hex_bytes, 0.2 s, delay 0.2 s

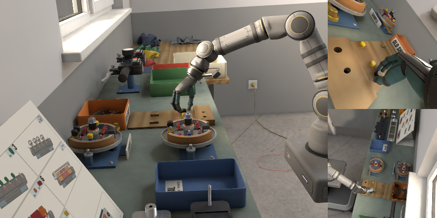R 48 438 1220, 1 100 0, -92 0 -38, 23, tips 13 22 105, 20 57 105, 6 57 106. Base. Camera 463, -2 34 94, 100 5 0

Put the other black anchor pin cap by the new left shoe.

800800800800800800C747FE8428008007D88008007CC800800800800
